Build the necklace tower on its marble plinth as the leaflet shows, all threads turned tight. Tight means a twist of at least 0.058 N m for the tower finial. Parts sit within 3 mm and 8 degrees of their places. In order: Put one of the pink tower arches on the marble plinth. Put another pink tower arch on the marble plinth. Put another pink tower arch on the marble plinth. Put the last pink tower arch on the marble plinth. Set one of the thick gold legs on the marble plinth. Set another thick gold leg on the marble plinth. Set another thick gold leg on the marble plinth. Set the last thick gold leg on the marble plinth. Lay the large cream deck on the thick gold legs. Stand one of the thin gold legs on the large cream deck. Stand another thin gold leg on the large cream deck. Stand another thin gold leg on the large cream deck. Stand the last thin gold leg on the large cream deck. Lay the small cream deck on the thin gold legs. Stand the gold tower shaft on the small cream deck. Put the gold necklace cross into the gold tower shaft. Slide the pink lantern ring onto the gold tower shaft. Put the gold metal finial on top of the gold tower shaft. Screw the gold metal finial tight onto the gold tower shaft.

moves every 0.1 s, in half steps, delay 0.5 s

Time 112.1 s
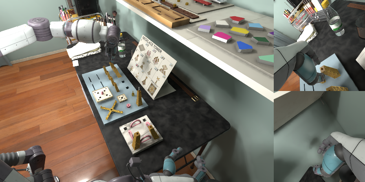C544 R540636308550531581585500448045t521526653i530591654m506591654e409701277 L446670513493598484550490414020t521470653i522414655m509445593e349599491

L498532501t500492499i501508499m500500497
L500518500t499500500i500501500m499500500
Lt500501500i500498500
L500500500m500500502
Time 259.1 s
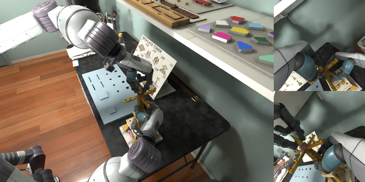C544 R501640368453531583587501549016t522538653i530574654m506576654e421695274 L501612368501600499404501472002t517459653i527427655m509444587e395566447

Lt496501500i504499500
Lt496502500i505498500
Lt499504500i501496500
Lt505507500i495493500
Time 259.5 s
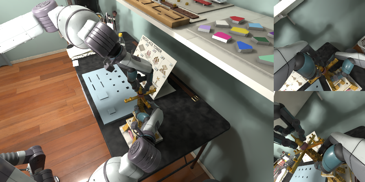C544 R501640368453531583587501549016t522538653i530574654m506576654e421695274 L501612368501600499404501472000t512454653i534430655m509444587e395566447

Lt512508500i489492500
Lt514507500i487494500
Lt510502499i491499499
Lt505495498i496506498
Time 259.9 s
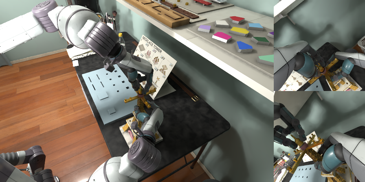C544 R501640368453531583587501549016t522538653i530574654m506576654e421695274 L501612368501600499404501472000t507455653i539430655m509444587e395566447

Lt503488498i500512498
Lt502487498i501512498
Lt499489498i502511497
Lt498489497
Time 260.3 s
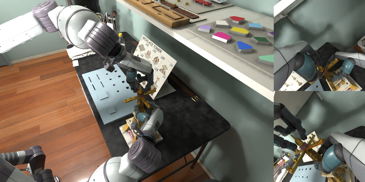C544 R501640368453531583587501549016t522538653i530574654m506576654e421695274 L501612368501600499404501472010t520463653i526421655m509444587e395566447

Lt497488497i504512496
Lt497487497i504512496
Lt497486497i504512496
Lt498486498i504513497
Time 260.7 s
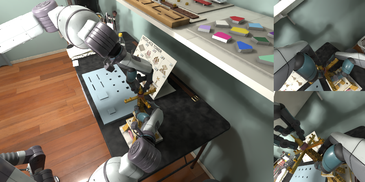C544 R501640368453531583587501549016t522538653i530574654m506576654e421695274 L501612368501600499404501472004t523459653i524426655m509444587e395566447

Lt499485498i503513497
Li502514497
Lt503487498
Lt497500500i503500500
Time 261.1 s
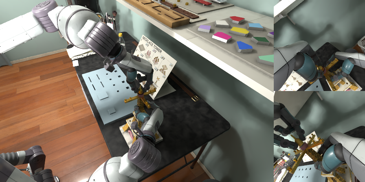C544 R501640368453531583587501549016t522538653i530574654m506576654e421695274 L501612368501600499404501472002t518458653i528427655m509444587e395566447

Lt496502500i504497500
Lt498503500i503496500
Lt502506500i498494500
Lt509508500i491493500
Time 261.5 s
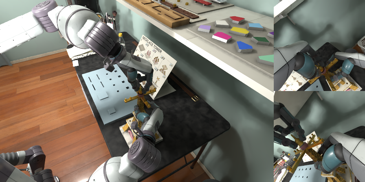C544 R501640368453531583587501549016t522538653i530574654m506576654e421695274 L501612368501600499404501472000t510453653i535431655m509444587e395566447

L500500500t513508500i487493500
Lt512504500i489497500
Lt507498499i494503499
Lt504491498i499510498
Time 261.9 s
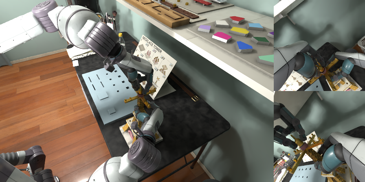C544 R501640368453531583587501549016t522538653i530574654m506576654e421695274 L501612368501600499404501472000t507455653i539429655m509444587e395566447

Lt502487497i501513497
Lt499488498i502512497
Lt498489498
Lt498488498i503511497
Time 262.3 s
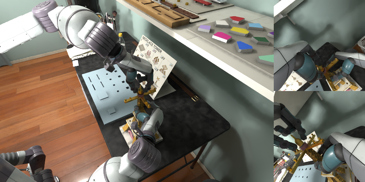C544 R501640368453531583587501549016t522538653i530574654m506576654e421695274 L501612368501600499404501472010t520463653i526421655m509444587e395566447

Lt498488497i504511496
Lt498487497i504512496
Lt498486497i504513496
Lt499486498i503513497
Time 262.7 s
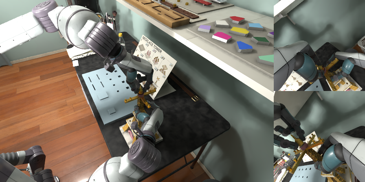C544 R501640368453531583587501549016t522538653i530574654m506576654e421695274 L501612368501600499404501472003t522459653i524426655m509444587e395566447

Lt501486498i502513497
Lt502487498i500513497
Lt497498500i502502500
Lt496501500i504499500
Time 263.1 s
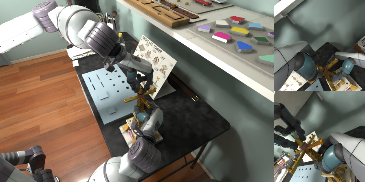C544 R501640368453531583587501549016t522538653i530574654m506576654e421695274 L501612368501600499404501472001t517458653i529427655m509444587e395566447

Lt496502500i504497500
Lt500504500i500495500
Lt506507500i494493500
Lt513508500i489493500
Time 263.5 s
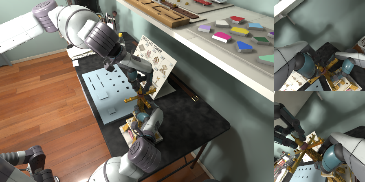C544 R501640368453531583587501549016t522538653i530574654m506576654e421695274 L501612368501600499404501472000t510453653i535431655m509444587e395566447

Lt514506500i488495500
Lt509501499i492500499
Lt505493498i497507498
Lt502488497i500512497
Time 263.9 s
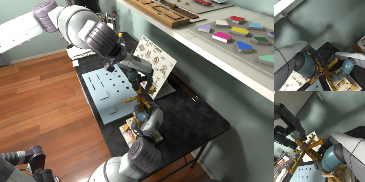C544 R501640368453531583587501549016t522538653i530574654m506576654e421695274 L501613368501600499404501472000t507456653i538427655m509444587e395566447

Lt499487497i501513497
Rt501525492 Li502512497
Lt498488498i503512497
Lt498488498i504512497
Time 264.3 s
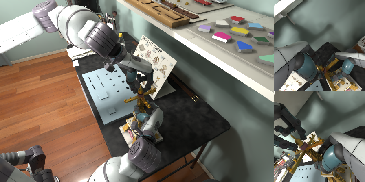C544 R501640368453531583587501549016t522538653i530574654m506576654e421695274 L501612368501600499404501472008t522462653i525423655m509444587e395566447

Lt497487497i504512496
Lt497486497i504513496
Lt499485497i504513496
Lt501486498i503513497
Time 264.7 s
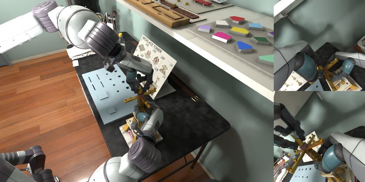C544 R501640368453531583587501549016t522538653i530574654m506576654e421695274 L501612368501600499404501472004t521459653i524426655m509444587e395566447

Lt502486498i501513497
Lt498498500i503502500
Lt497500500i503499500
Lt496502500i504497500
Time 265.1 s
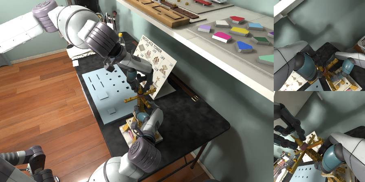C544 R501640368453531583587501549016t522538653i530574654m506576654e421695274 L501612368501600499404501472000t514457653i530428655m509444587e395566447

Lt498503500i502496500
Lt504506500i497494500
Lt510508500i490493500
Lt514507500i487494500
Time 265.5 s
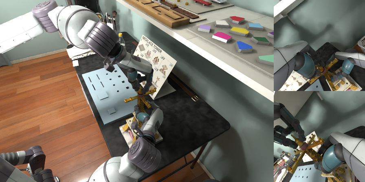C544 R501640368453531583587501549016t522538653i530574654m506576654e421695274 L501612368501600499404501472000t509454653i536431655m509444587e395566447

Lt511503500i490498500
Lt506496499i495504499
Lt503489498i499511498
Lt502487497i501513497
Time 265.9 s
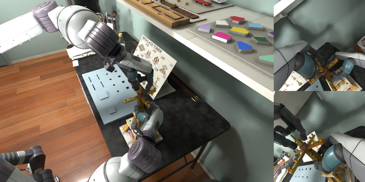C544 R501640368453531583587501549016t522538653i530574654m506576654e421695274 L501612368501600499404501472003t510458653i536426655m509444587e395566447

Lt499489497i502512497
Lt498489498i503511497
Lt498488498i504511497
Lt497487497
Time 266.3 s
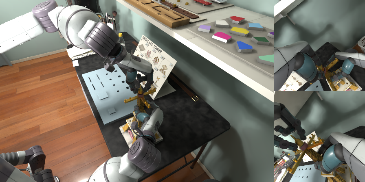C544 R501640368453531583587501549016t522538653i530574654m506576654e421695274 L501612368501600499404501472006t522461653i524424654m509444587e395566447

Lt498487497i504512496
Lt498486497i504513496
Lt499486498
Lt500486498i501513497
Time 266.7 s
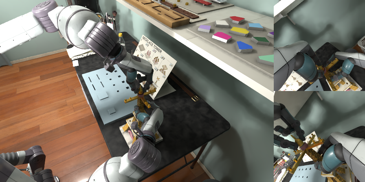C544 R501640368453531583587501549016t522538653i530574654m506576654e421695274 L501612368501600499404501472004t521459653i525426655m509444587e395566447

Lt502486498i500513497
Lt497498500i503502500
Lt496502500i505498500
Lt497503500
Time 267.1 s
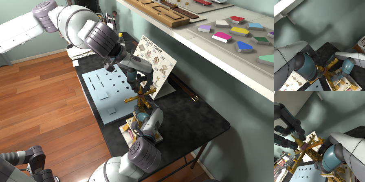C544 R501640368453531583587501549016t522538653i530574654m506576654e421695274 L501612368501600499404501472000t514456653i532428655m509444587e395566447

Lt501505500i499495500
Lt508507500i493493500
Lt513508500i487493500
Lt513506500i488495500
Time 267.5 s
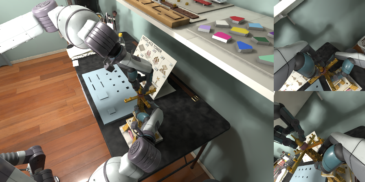C544 R501640368453531583587501549016t522538653i530574654m506576654e421695274 L501612368501600499404501472000t508454653i536431655m509444587e395566447

Lt508499499i493501499
L500502500t504491498i498508498
Lt502487497i501513497
Lt499488497i501512497
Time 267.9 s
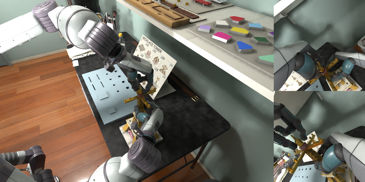C544 R501640368453531583587501549016t522538653i530574654m506576654e421695274 L501612368501600499404501472005t512460653i534424655m509444587e395566447

Li502511497
Lt498488498i503511497
Lt498488498i504511497
Lt498487498i504512497
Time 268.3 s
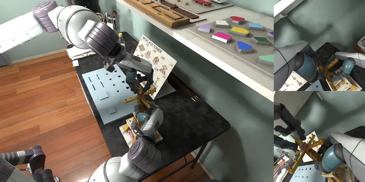C544 R501640368453531583587501549016t522538653i530574654m506576654e421695274 L501613368501600499404501472005t522460653i524425654m509444587e395566447

Lt499486497i504512497
Lt500486498i504513497
Lt500486498
Lt502486498i501512497
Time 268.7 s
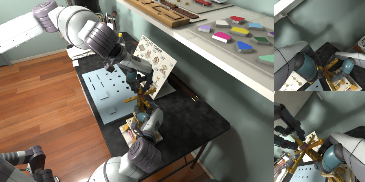C544 R501640368453531583587501549016t522538653i530574654m506576654e421695274 L501613368501600499404501472003t520459653i525426654m509444587e395566447

Lt497498500i502501500
Lt496501500i503499500
Lt496502500i504497500
Lt499503500i501496500
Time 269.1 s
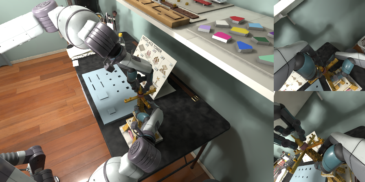C544 R501640368453531583587501549016t522538653i530574654m506576654e421695274 L501613368501600499404501472000t513456653i533430655m509444587e395566447

Lt506506500i496493500
Lt512508500i490493500
Lt514507500i488494500
Lt510502499i491499499
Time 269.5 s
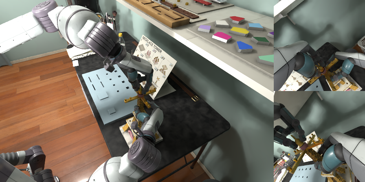C544 R501640368453531583587501549016t522538653i530574654m506576654e421695274 L501613368501600499404501472000t508455653i537431655m509444587e395566447

Lt505495499i496506499
Lt502488498i499512498
Lt502487497i501513497
Lt499488497
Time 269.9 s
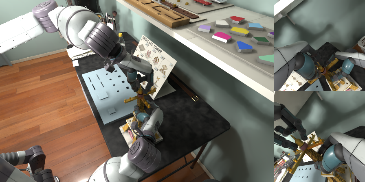C544 R501640368453531583587501549016t522538653i530574654m506576654e421695274 L501613368501600499404501472005t513460654i533424655m509444587e395566447

Lt498488497i503511497
Lt497488497i504511497
Lt497487497i505512496
Lt497486497
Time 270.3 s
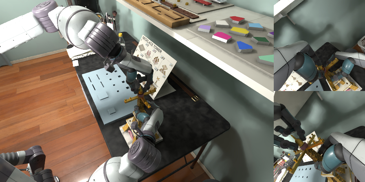C544 R501640368453531583587501549016t522538653i530574654m506576654e421695274 L501613368501600499404501472005t523460653i524425655m509444587e395566447

Lt497486497i503513496
Lt499485498i502513497
Lt501485498i502514497
hold
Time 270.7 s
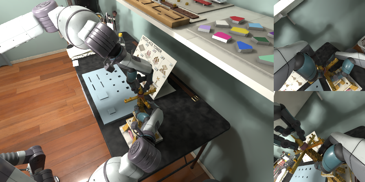C544 R501640368453531583587501549016t522538653i530574654m506576654e421695274 L501613368501600499404501472003t520459653i526426655m509444587e395566447

Lt498500500i503500500
Lt496503500i504497500
Lt498504500i503496500
Lt502506500i498494500
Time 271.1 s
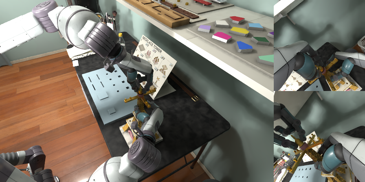C544 R501640368453531583587501549016t522538653i530574654m506576654e421695274 L501613368501600499404501472000t511455653i533430655m509444587e395566447

Lt509508500i492492500
Lt513507500i487493500
Lt512504500i489497500
Lt507498499i494503499
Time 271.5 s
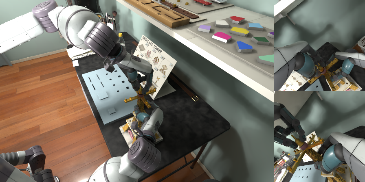C544 R501640368453531583587501549016t522538653i530574654m506576654e421695274 L501613368501600499404501472000t508454653i537431655m509444587e395566447

Lt504491498i499510498
Lt502487497i501513497
Lt499488498i501512498
Li502511497
